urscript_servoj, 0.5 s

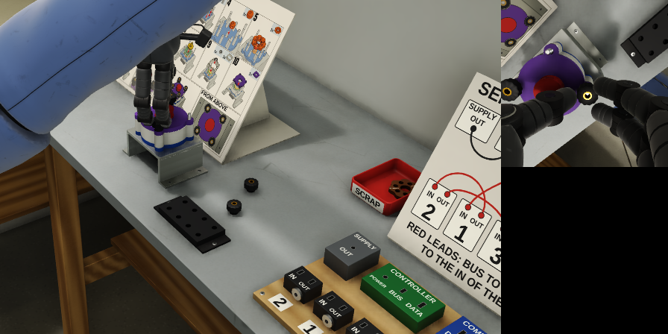R joints 129 25 -117 126 -63 24 -30, 586 -49 134, 0 0 -100, -79 -62 0, 16, tips 0 -20 177, 15 18 178, -15 19 178. Torso joints 547. Camera -158 -977 832, 60 57 -56, 71 -70 5
servoj([2.2552, 0.4382, -2.0342, 2.1955, -1.0930, 0.4112, -0.5233])
rq_move(228)
set_thumb([0.000, -0.020, 0.177])
set_index([0.015, 0.018, 0.178])
set_middle([-0.015, 0.019, 0.178])
set_torso([0.547])

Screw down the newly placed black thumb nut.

servoj([2.2948, 0.4186, -2.0765, 2.2020, -1.0443, 0.4226, -1.4571])
set_thumb([0.000, -0.021, 0.176])
set_torso([0.546])
